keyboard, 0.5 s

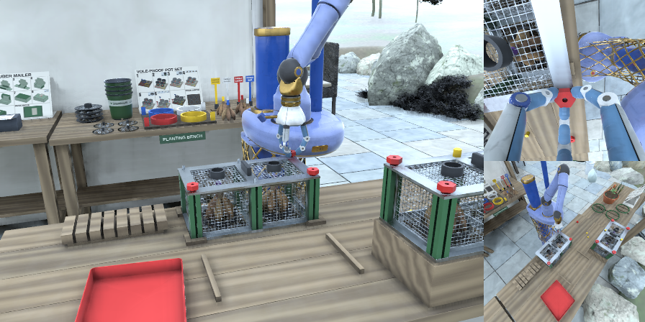R 142 421 1298, 1 100 0, 42 0 91, 24, tips 0 -19 146, 18 10 146, -17 10 146. Base. Camera 584, -1 33 94, 100 3 0

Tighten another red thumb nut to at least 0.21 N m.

> e8 z8 thumb 0 -15 4 index 15 8 5 middle -15 9 5
